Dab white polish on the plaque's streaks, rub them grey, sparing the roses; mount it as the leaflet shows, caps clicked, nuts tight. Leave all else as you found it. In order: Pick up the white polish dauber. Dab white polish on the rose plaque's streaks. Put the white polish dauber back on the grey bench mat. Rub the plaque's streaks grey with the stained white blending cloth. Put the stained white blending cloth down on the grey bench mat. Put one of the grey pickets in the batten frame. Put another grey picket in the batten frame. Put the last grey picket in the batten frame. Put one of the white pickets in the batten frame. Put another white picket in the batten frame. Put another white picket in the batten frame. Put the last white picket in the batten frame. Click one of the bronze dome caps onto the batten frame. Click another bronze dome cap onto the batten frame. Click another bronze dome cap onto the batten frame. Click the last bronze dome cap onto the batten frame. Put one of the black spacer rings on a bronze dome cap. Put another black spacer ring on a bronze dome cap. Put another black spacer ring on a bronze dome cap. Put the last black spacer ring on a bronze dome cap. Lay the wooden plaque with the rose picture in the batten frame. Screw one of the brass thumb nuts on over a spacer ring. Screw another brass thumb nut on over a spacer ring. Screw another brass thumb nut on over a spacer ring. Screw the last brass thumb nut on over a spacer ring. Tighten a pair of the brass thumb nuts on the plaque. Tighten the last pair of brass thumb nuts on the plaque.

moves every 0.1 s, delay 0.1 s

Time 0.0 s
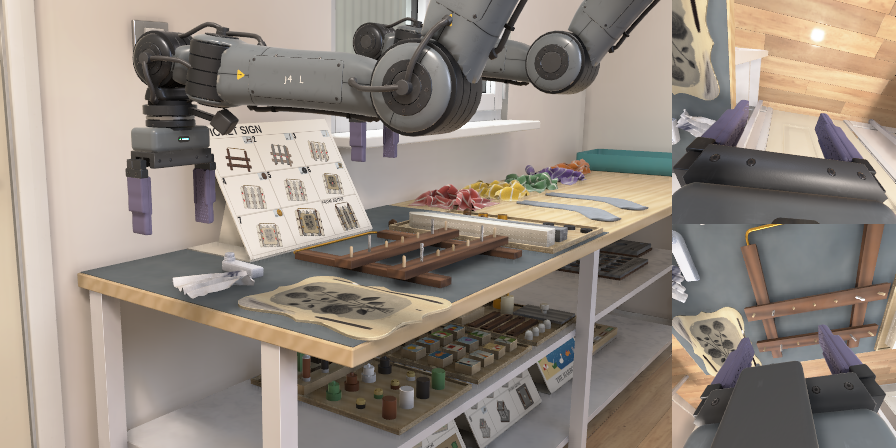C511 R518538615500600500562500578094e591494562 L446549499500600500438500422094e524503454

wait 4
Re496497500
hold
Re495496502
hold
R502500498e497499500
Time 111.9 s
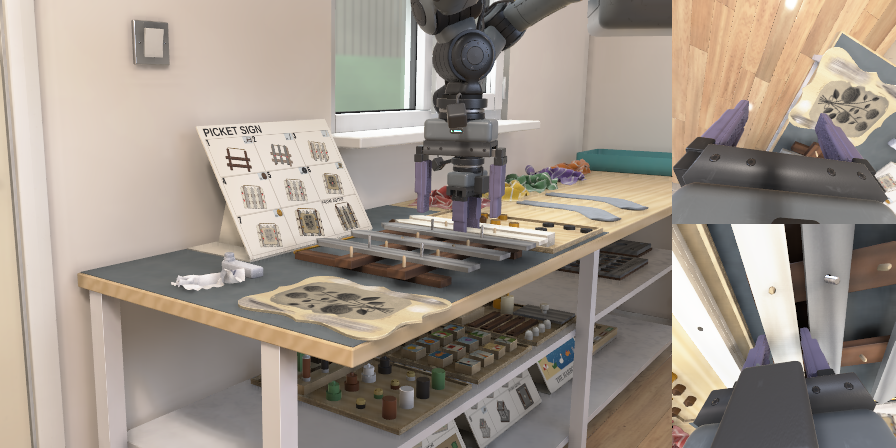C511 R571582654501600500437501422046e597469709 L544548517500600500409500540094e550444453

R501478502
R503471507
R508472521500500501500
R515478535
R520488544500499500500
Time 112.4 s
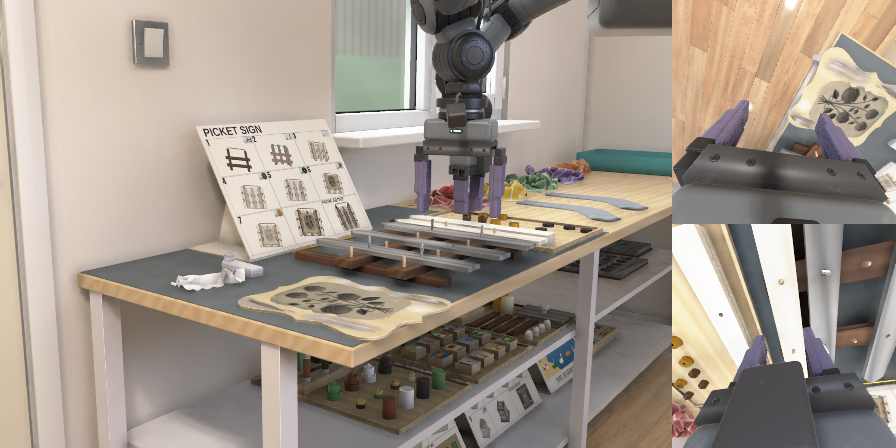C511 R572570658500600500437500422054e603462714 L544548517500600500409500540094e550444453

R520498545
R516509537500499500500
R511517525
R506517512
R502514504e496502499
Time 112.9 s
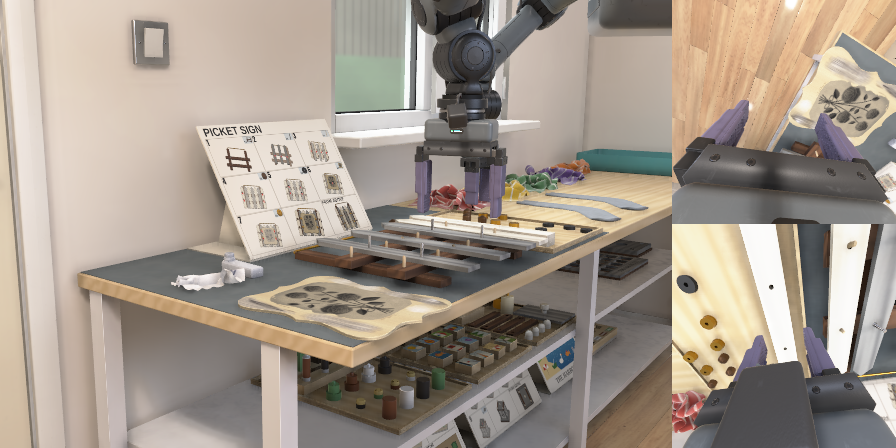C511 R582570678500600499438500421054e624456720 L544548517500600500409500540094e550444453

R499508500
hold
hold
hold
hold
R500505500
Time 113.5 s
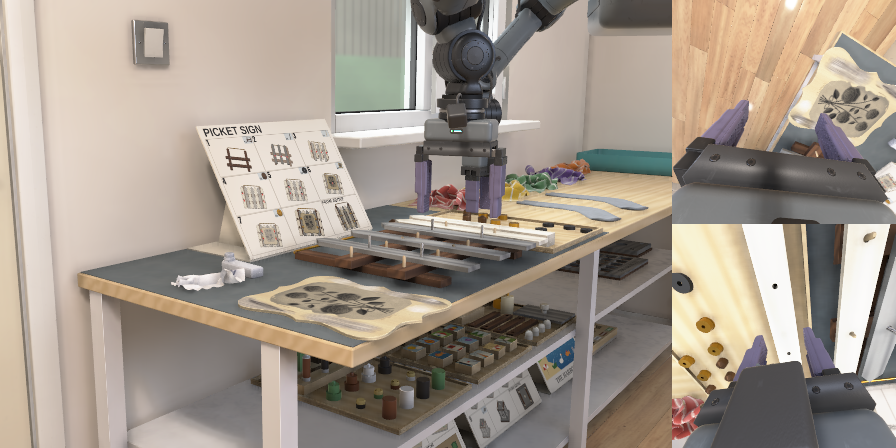C511 R582574679500600500438500421054e623456720 L544548517500600500409500540094e550444453

R501511500
R501515500
R500517500
R500515500
R500512500
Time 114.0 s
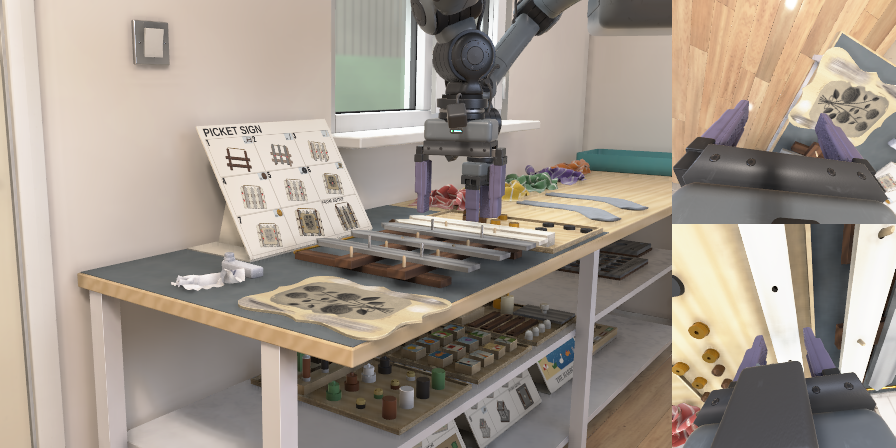C511 R582580679500600500438500422054e620459719 L544548517500600500409500540094e550444453

R500507500
R500503500
hold
hold
R500500500501500501476
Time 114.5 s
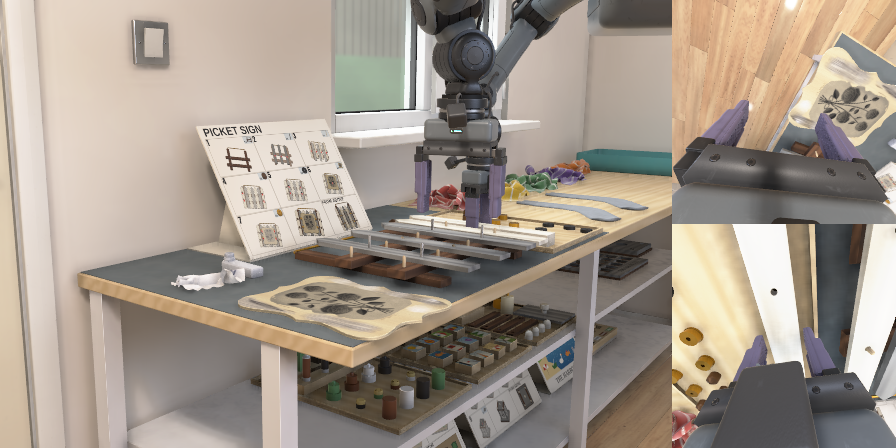C511 R582584679500600500438500421054e619461719 L544548517500600500409500540094e550444453

hold
hold
hold
hold
hold
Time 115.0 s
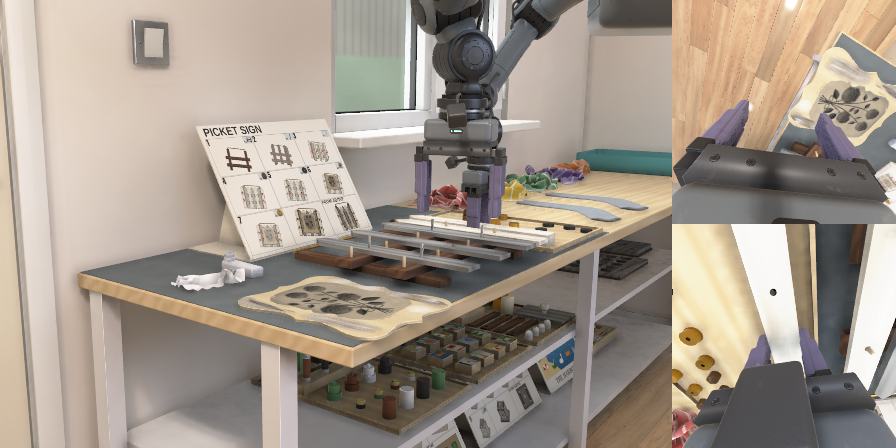C511 R582584679499600500438500421042e619461719 L544548517500600500409500540094e550444453

hold
hold
R500493500
R500485499
R498475497
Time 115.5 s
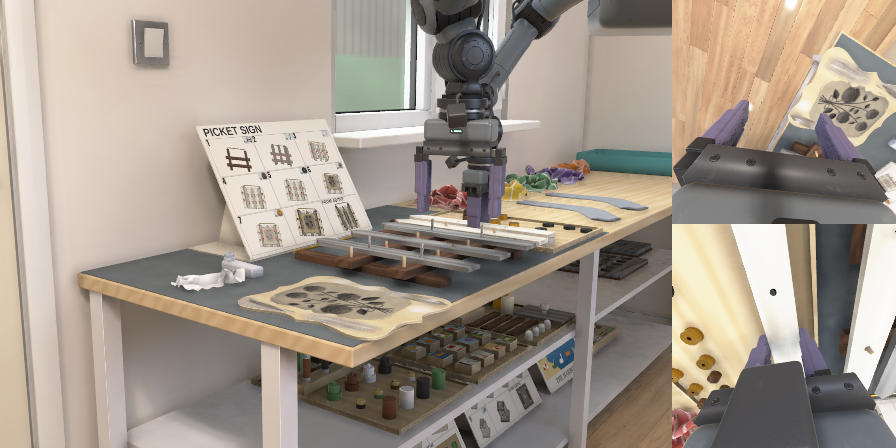C511 R582583679499600500438500421042e620461719 L544548517500600500409500540094e550444453

R494467492
R485466478500501499500
R477470463e465497495
R471478453e449503487
R469486450500500500500e442507479
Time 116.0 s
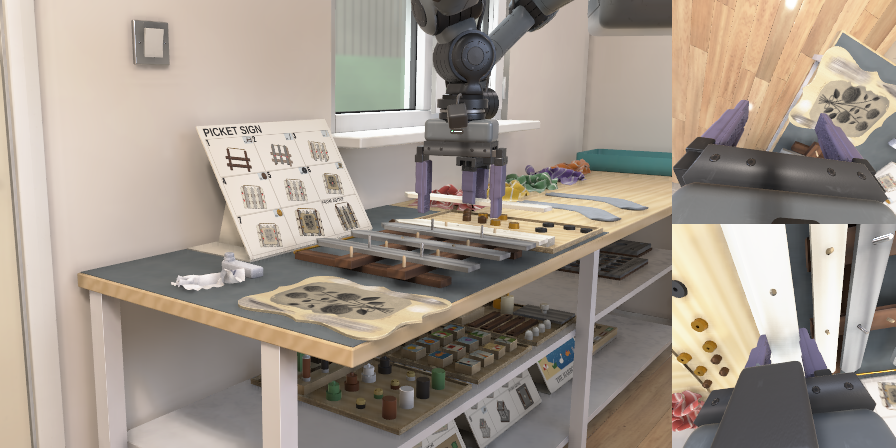C511 R576567670499600500437500422042e615457719 L544548517500600500409500540094e550444453

R468493448e440510472
R467499449e443512467
R470506451e450515464
R473511456e459516464
R480517468e471514470
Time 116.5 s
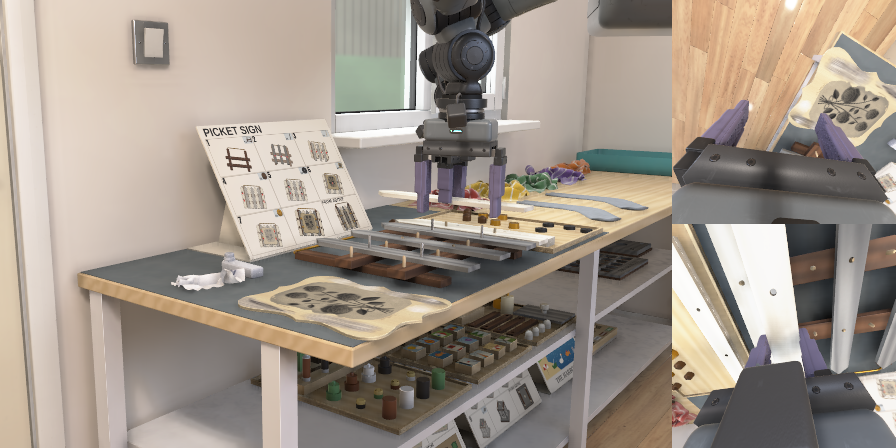C511 R559564642500600500437500422042e585462703 L544548517500600500409500540094e550444453

R487520480
R494519491500501501500
R499517497
R500513500
R500509501
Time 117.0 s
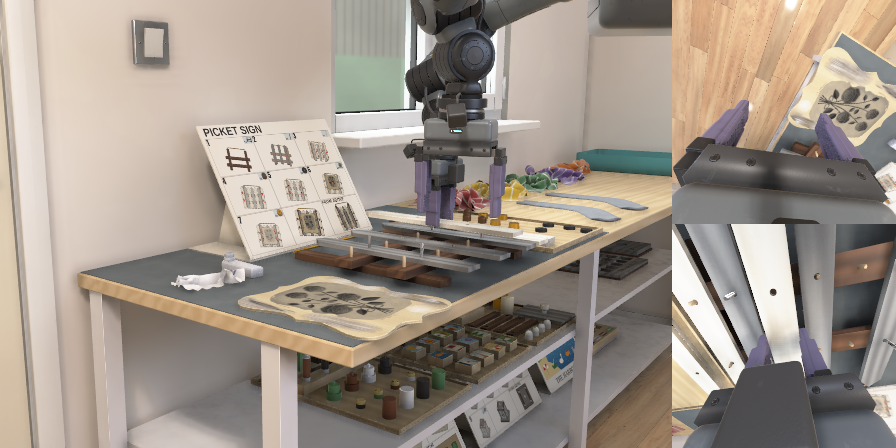C511 R553574632499600501437500423042e576470692 L544548517500600500409500540094e550444453

R500506500
R500504500
hold
R500501500
hold
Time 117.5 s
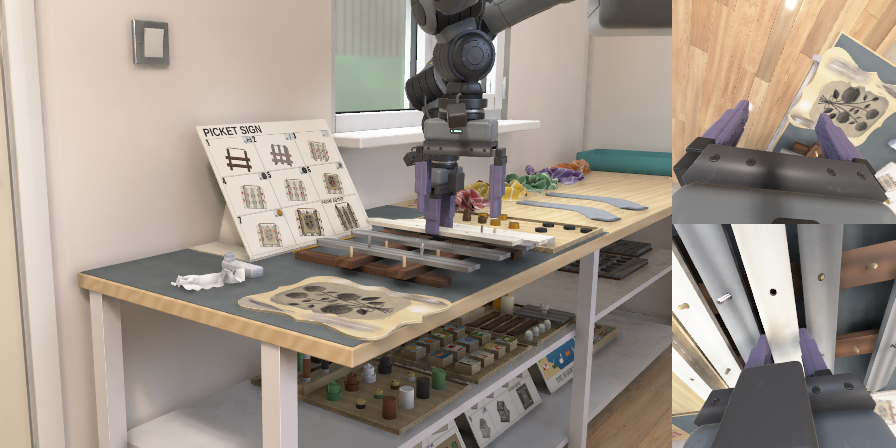C511 R553577632499600500437500423042e576471692 L544548517500600500409500540094e550444453

hold
hold
R501500500500500499500
R502500500
R502501499499499499500
R501503500
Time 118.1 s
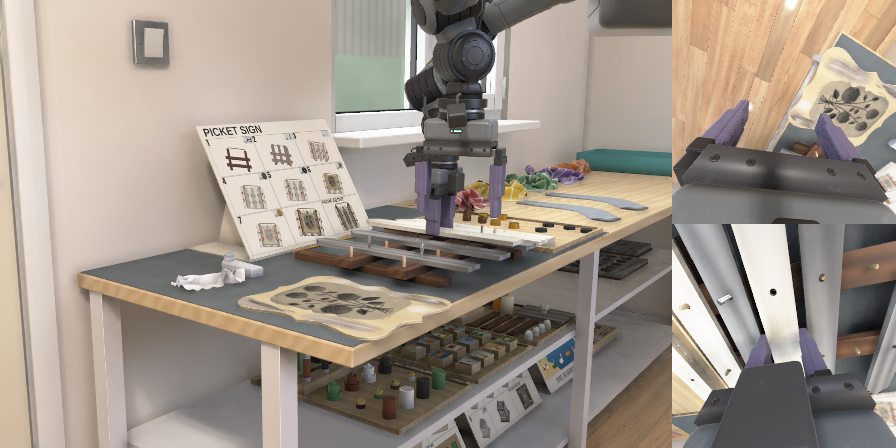C511 R553577632500600500437500423042e576472692 L544548517500600500409500540094e550444453

R500504500
R500504500
R500505500
R500505500
R500504500
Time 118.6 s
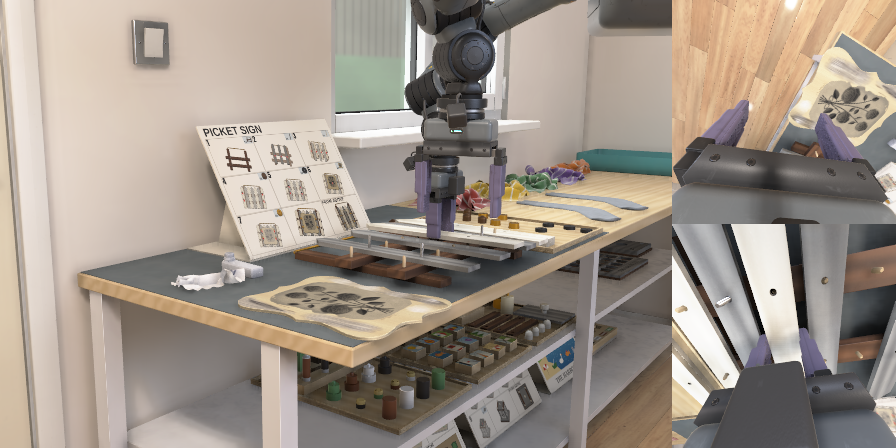C511 R553580632500600500437500422042e577473692 L544548517500600500409500540094e550444453

R500504500
R500504500
R500504500
R500504500
hold
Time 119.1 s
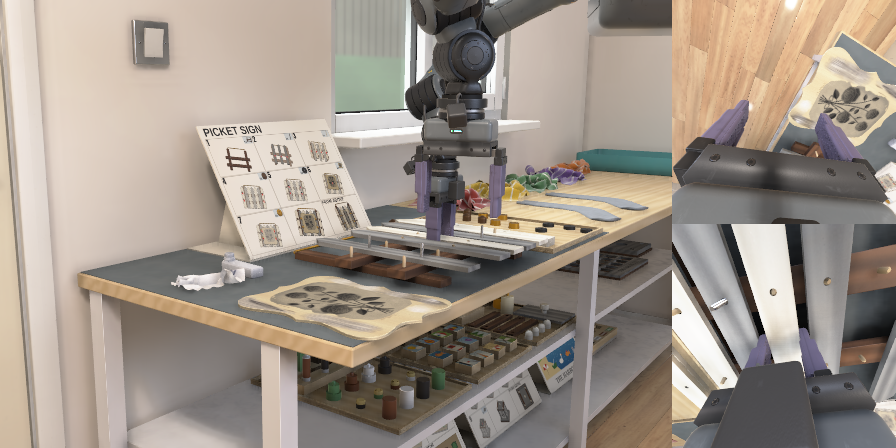C511 R553582632500600500437500422042e577474691 L544548517500600500409500540094e550444453

R500500500500500500500
hold
hold
hold
hold
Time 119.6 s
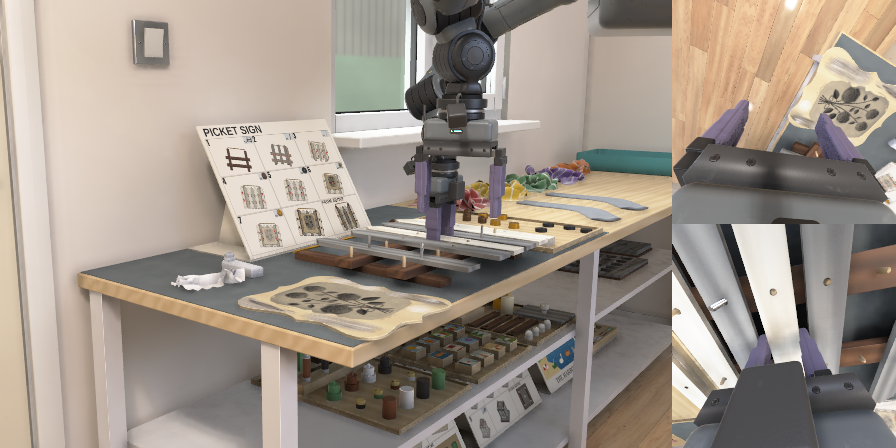C511 R553582631500600500437500422042e576474691 L544548517500600500409500540094e550444453

hold
R500500501500500500510
R500500501500500500504
R500500500
hold
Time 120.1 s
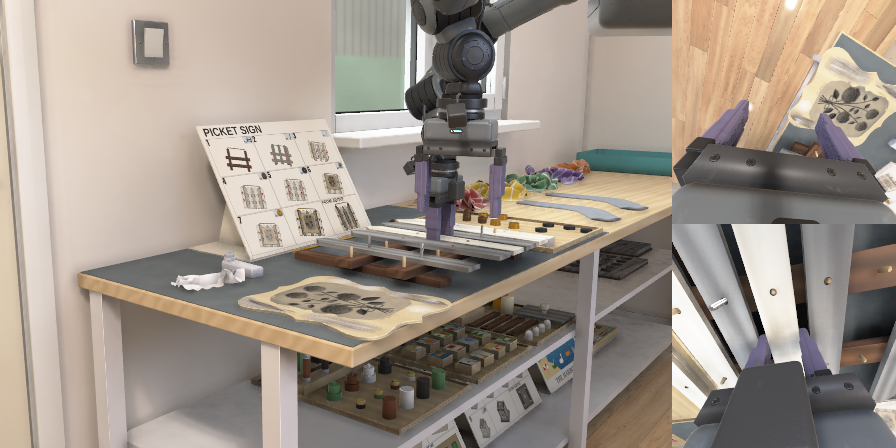C511 R553582632500600500437500422042e577474691 L544548517500600500409500540094e550444453

hold
hold
hold
hold
R500493500
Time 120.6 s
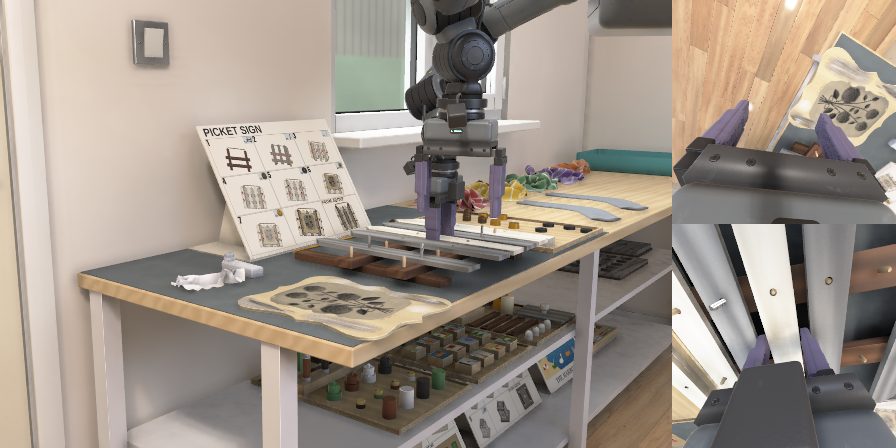C511 R553582632500600500437500422046e577474691 L544548517500600500409500540094e550444453

R500486501500500500508
R501478504
R505474508
R513476521
R521481535
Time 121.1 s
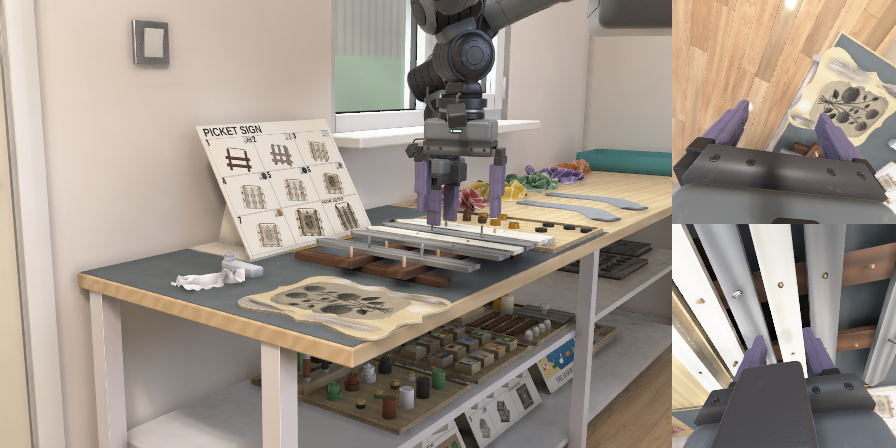C511 R555571634500600500437500422054e578469695 L544548517500600500409500540094e550444453

R527487544
R530491548
R532496550500499499500e551482532
R531500550
R529503548
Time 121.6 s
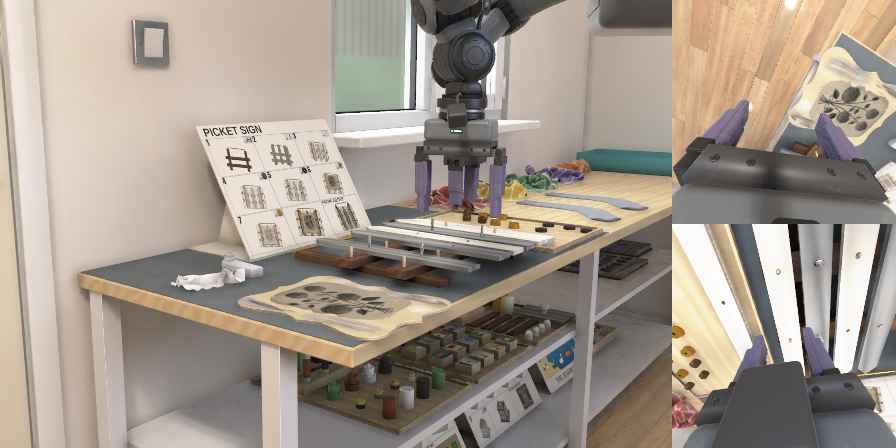C511 R571566660500600500438500422054e600460713 L544548517500600500409500540094e550444453

R528506543
R522510534
R514513524
R506515513
R502514504
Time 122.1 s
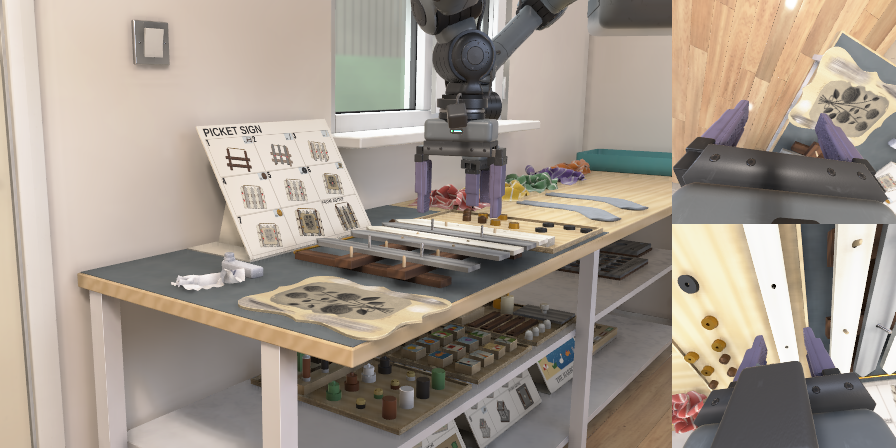C511 R582571679501600500438500422054e623456720 L544548517500600500409500540094e550444453

R500508500
hold
hold
R500500500
R500501500
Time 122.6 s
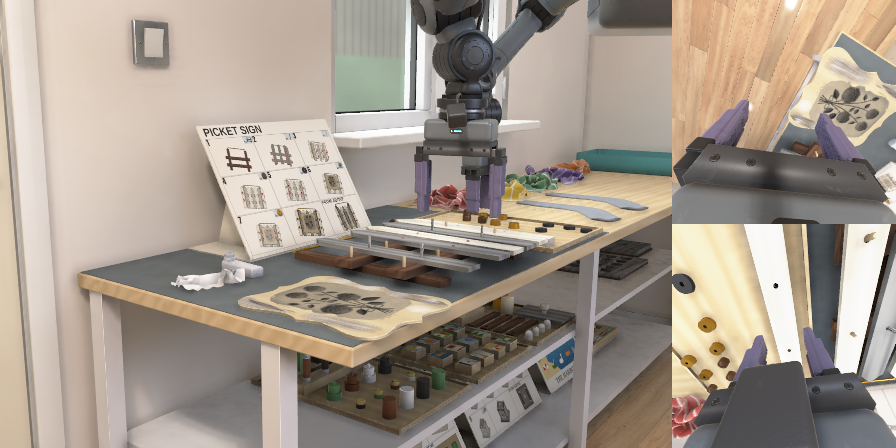C511 R582574679501600500438500422054e623457720 L544548517500600500409500540094e550444453

R500507500
R500513500
R500519500
R499521500
R499519500e490507497
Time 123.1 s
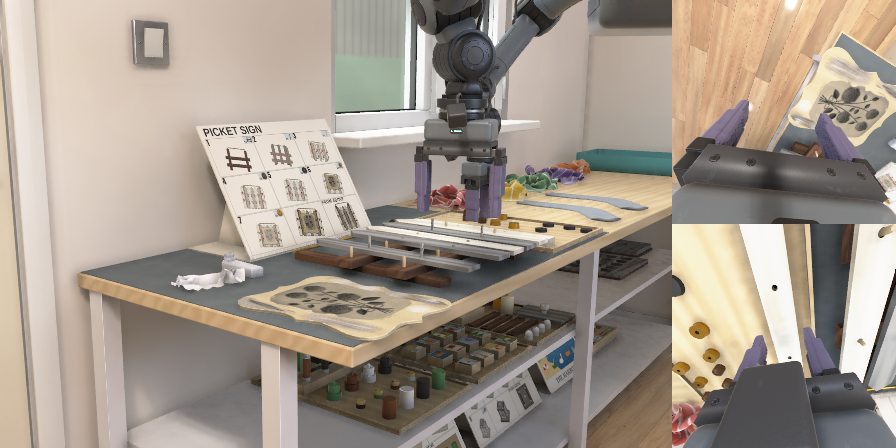C511 R582581679501600500438501422054e621460719 L544548517500600500409500540094e550444453

R499515500499500501500
R499510501
hold
R500501500
R500500500500500500476
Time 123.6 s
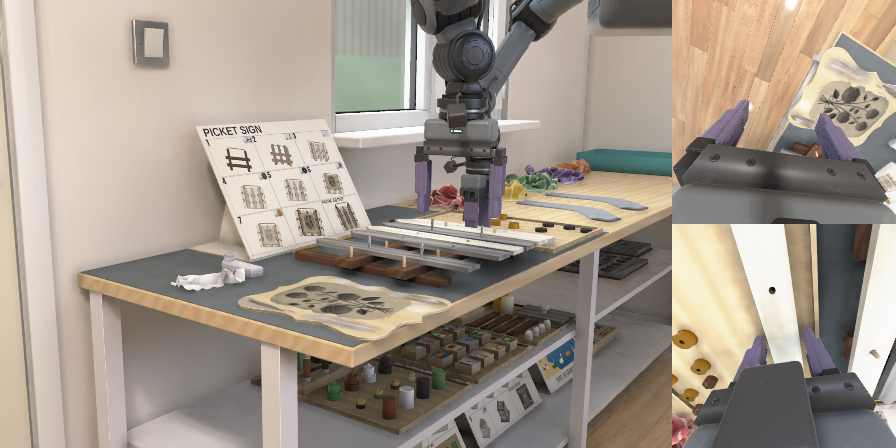C511 R582586679500600499438499422054e618462718 L544548517500600500409500540094e550444453

hold
hold
hold
hold
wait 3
R500493500
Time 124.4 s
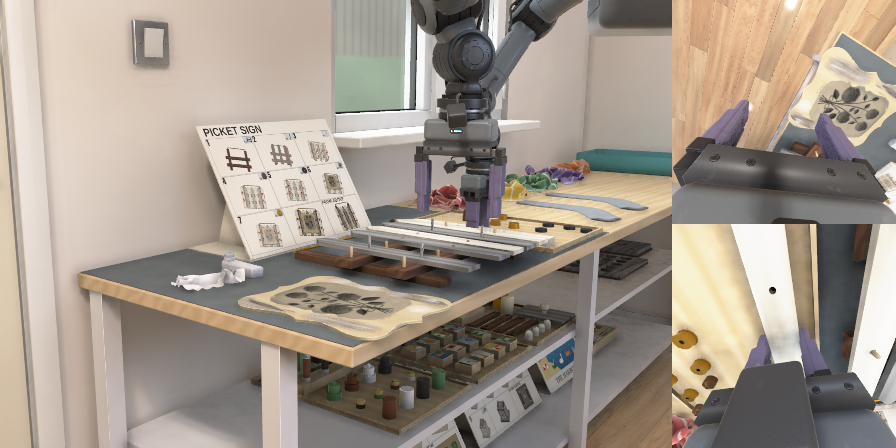C511 R582586679500600499438499422042e618462718 L544548517500600500409500540094e550444453

R500484499
R499474499
R496467495
R487466481
R477469466
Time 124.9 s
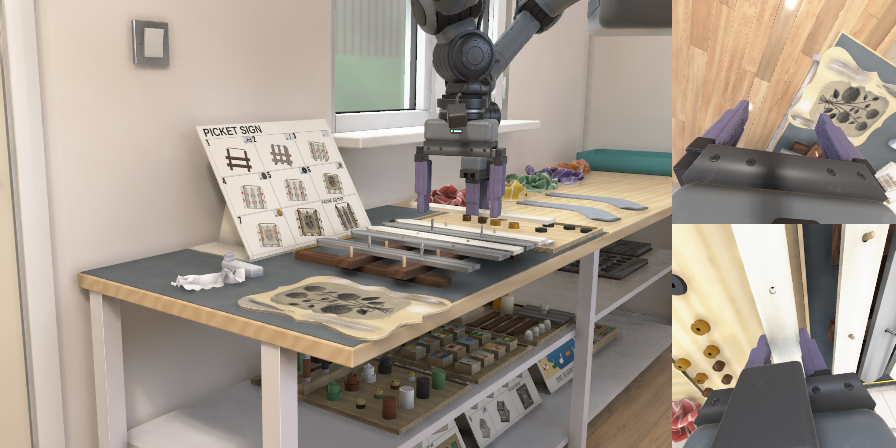C511 R581574677500600499438499422042e622458720 L544548518500600500409500540094e550444453

R469476455e452502488
R467483451e441504480
R466489450
R465492449
R465495448
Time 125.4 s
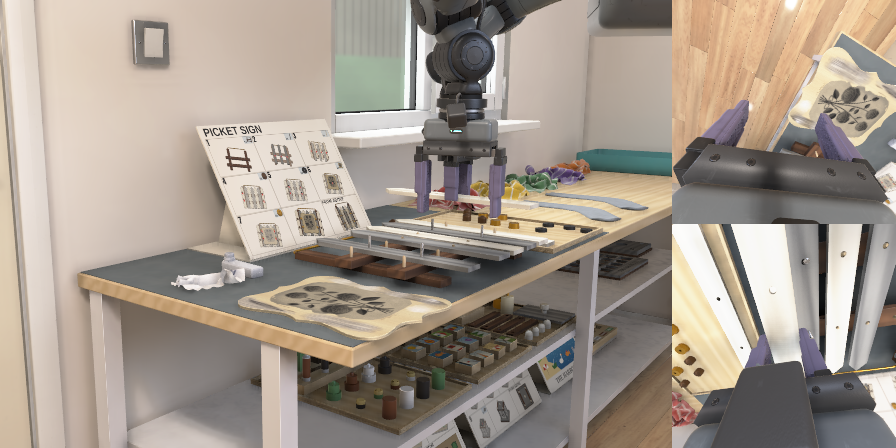C511 R563563652500600499438500422042e597459712 L544548517500600500409500540094e550444453

R465498448500501500500
R466502448e453508456
R466504449
R467507452
R470510456
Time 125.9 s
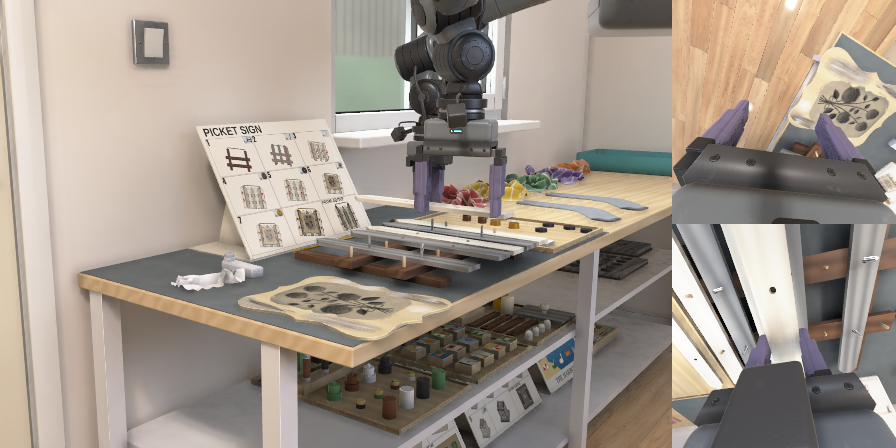C511 R544564624501600500437500422042e570464689 L544548517500600500409500540094e550444453

R477515465
R484518476
R492518489
R498517498
R500514501
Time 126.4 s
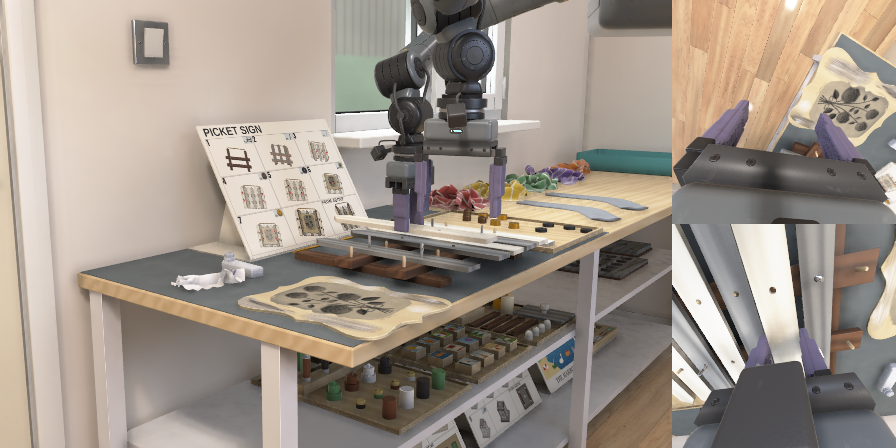C511 R535573610500600500437500422042e562471671 L544548517500600500409500540094e550444453

R500509500
R500506499
R500504500
R500502501
R500501501
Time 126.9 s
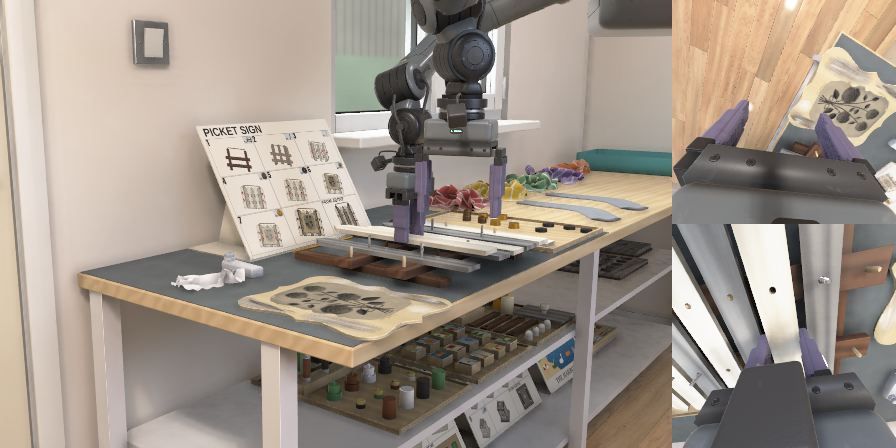C511 R535577610500600499437500422042e562474669 L544548517500600500409500540094e550444453

hold
R500500500
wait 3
R500500501500501499500
R499501501
R499503500
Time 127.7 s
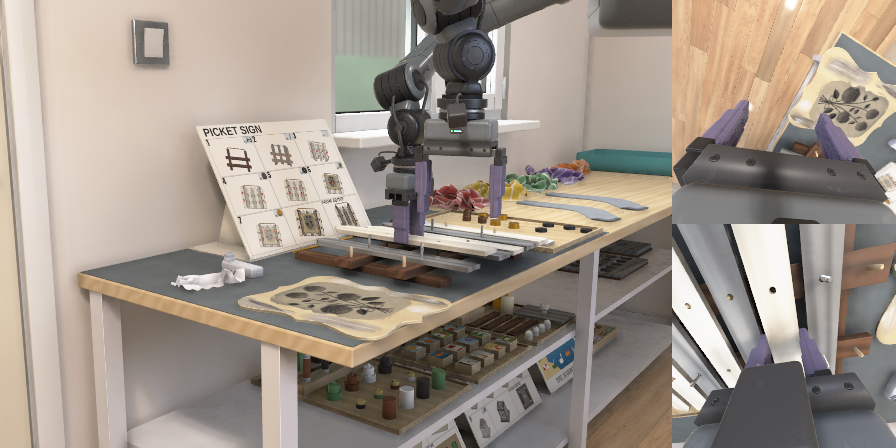C511 R535577610501600499436500423042e562474669 L544548517500600500409500540094e550444453

R500504500
R501505500
R500505500
R500505500
R500504500
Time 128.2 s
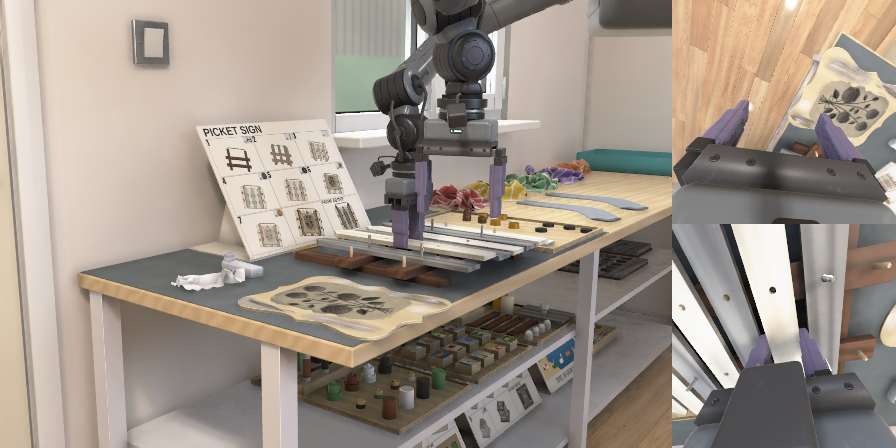C511 R535580610501600499436500423042e563475669 L544548517500600500409500540094e550444453

R500504500
R500505500
R500505500
R500503500
hold
R500500500
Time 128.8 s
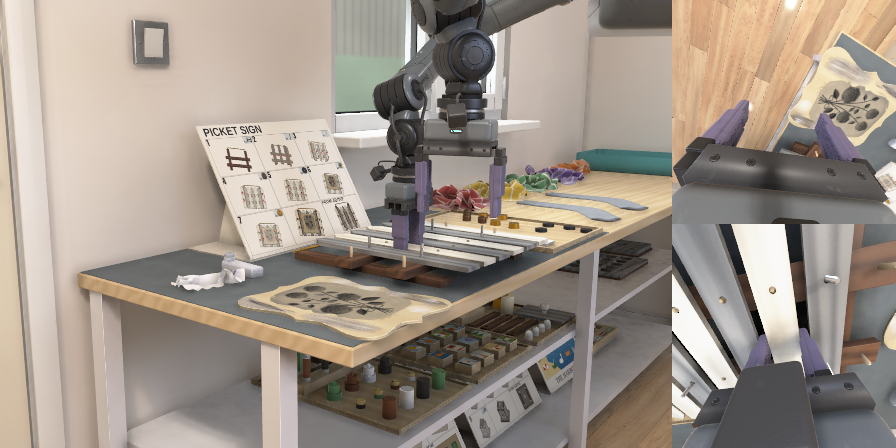C511 R535582610501600499436500423042e563476668 L544548517500600500409500540094e550444453

hold
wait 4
R500500500500500500510
R500500500500500500504
hold
hold
